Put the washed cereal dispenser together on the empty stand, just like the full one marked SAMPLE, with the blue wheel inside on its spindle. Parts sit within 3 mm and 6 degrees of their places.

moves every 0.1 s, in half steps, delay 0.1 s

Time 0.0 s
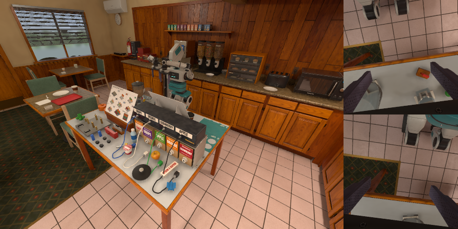C532 R439665785500600500579500438128e411607855 L474661720500600500579500439128e548607713

hold
R500496500 L500496500
R500486500e500486500 L500486500e500486500
R500472500e500470500 L500472500e500470500
R500460500e500460500 L500460500e500460500
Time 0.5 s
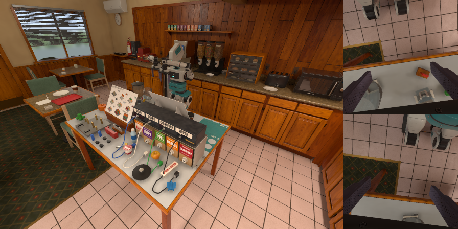C532 R439662785500600500579500438128e411606855 L474658720500600500579500439128e548606713

R500452500e502456499 L500452500e499458503
R500452500e502456499 L500450500e499458503
R500454500e502458499 L501454502e498458501
R500458500e500460500 L500458500e500460500
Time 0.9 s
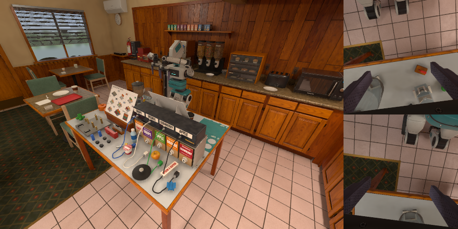C532 R439652785500600500579500438128e412596855 L474648720500600500579500439128e548597713

R500462500e500460500 L500464500e500460500
R500462500e500460500 L500462500e500460500
R500460500e500460500 L500460500e500460500
R500462500e500460500 L500462500e500460500
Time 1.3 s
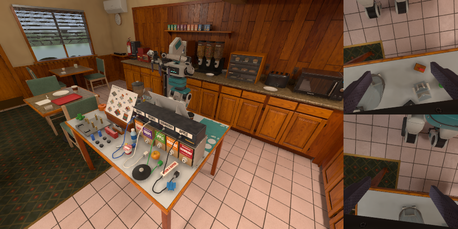C532 R439643785500600500579500438128e412587855 L474639720500600500579500439128e548588713

R500460500e500460500 L500460500e500460500
R500460500e500460500 L500460500e500460500
R500462500e498462501 L500462500e500460500
R500470500e497464499 L500468500e501462497
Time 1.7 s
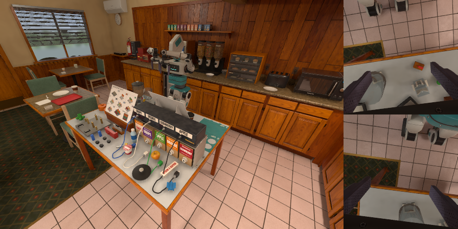C532 R439634785500600500579500438128e412579855 L474630720500600500579500439128e548579713

R500482500e496472500 L500480500e500472496
hold
hold
R500498500
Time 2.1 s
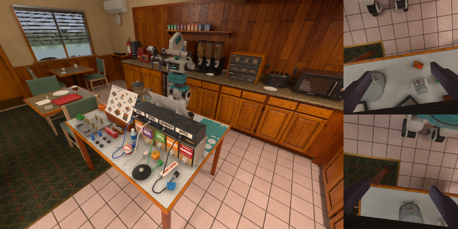C532 R439631785500600500579500438128e411573855 L474627720500600500579500439128e548573713

hold
hold
B502500501
B510500507
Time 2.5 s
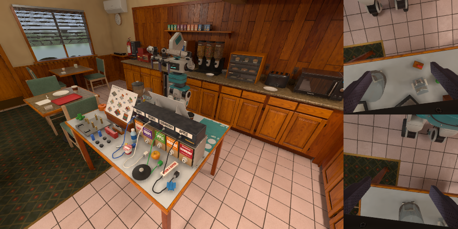C532 R439631785500600500579500438128e411573855 L474627720500600500579500439128e548573713

B523500516
B537501526
R497502493 L497504493 B548502534
B555502539
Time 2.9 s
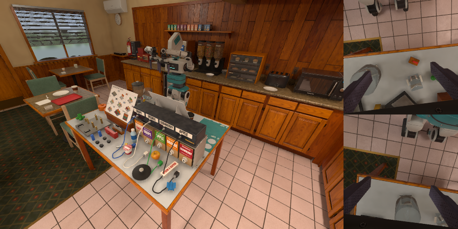C532 R434631771500600499582500443128e404573842 L473627709500600500582500443128e547573707

B560502542
B562502543
R499500498 B560502542
L502500499 B554502539
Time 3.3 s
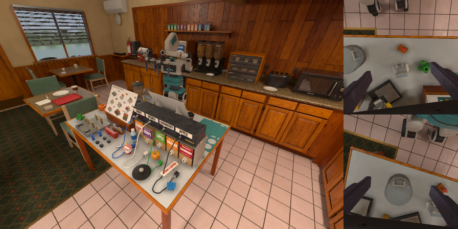C532 R426631737500600500589500454128e388573805 L472627680500600500589500454128e546573689

B546502533
B535501525
B523501516
L498498505 B510500507
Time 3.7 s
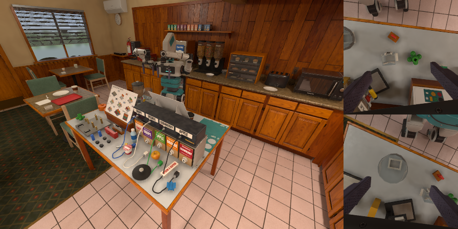C532 R423631713500600500593500462128e378573774 L475627660500600500593500463128e548573675

R501498506
hold
hold
hold
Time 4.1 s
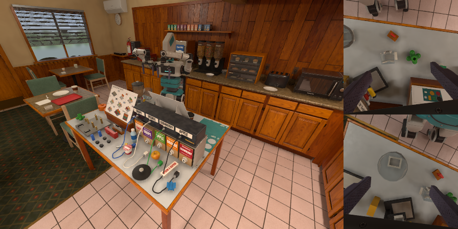C532 R423631712500600500593500463128e377573771 L475627660500600500593500463128e548573673

hold
R500500500
hold
hold
R488522498 L491526499500500500497
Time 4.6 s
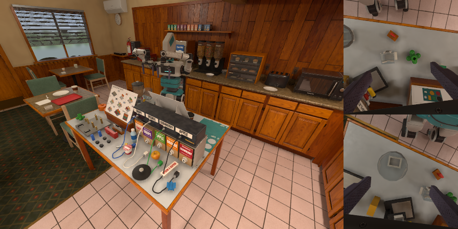C532 R423631712500600500593500463128e377573771 L475627660500600500593500463128e548573673

R474546496 L482556499500502500492
R463566494 L473582498
R456576493 L467594499500504500487e476530480
R454580494 L466602497e471532482
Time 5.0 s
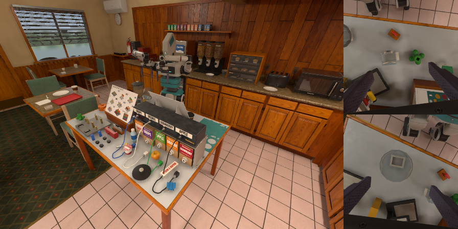C532 R417642711500600500593500463128e373577771 L470641659500600500593500462115e545577670

R456578495 L466602497500504500495
R465564493 L467602499
R474548496 L465602500501502502495
R486526497 L465602500499504503500
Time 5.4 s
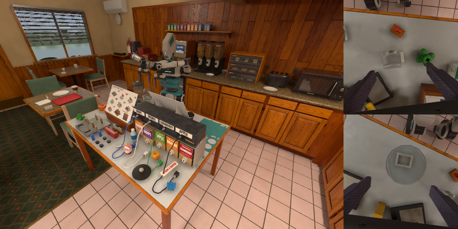C532 R408657709501600500593500463128e368586773 L463663659501600500592500460105e538586666

R496508500 L466602497498504501495e459544489
L466600497e456546493
L471594497500502500500e461548495
L480580500
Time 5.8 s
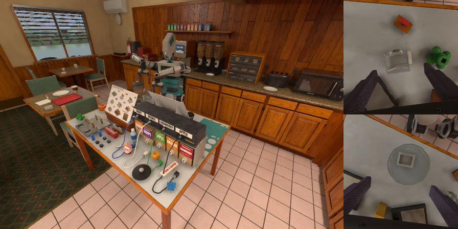C532 R407660709500600500593500463128e367587773 L455685659501600500591499458100e528597663

L491560499499502503500
L497530499
L500508500
hold
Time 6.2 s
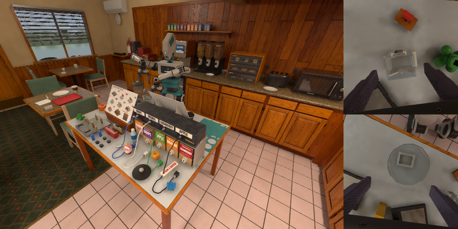C532 R407660709500600500593500463128e367588773 L454696659500600500590500457100e524604662

hold
L499522498
L499542498
L500548500
L498544501
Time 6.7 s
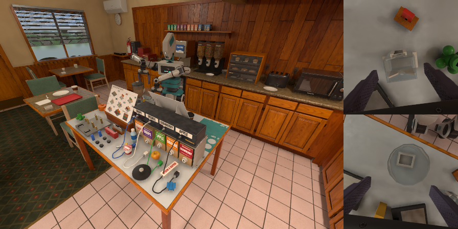C532 R407660709500600500593500463128e367588773 L454701658500600500590500457100e524606662

L499544503
L501540502
L499522498
hold
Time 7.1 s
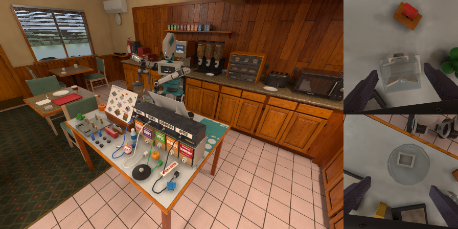C532 R407660709500600500593500463128e367588773 L453710659500600500590500457100e522612661

L500500500
L501500502500500500460
L502500499500500500460
L502500499500500500460
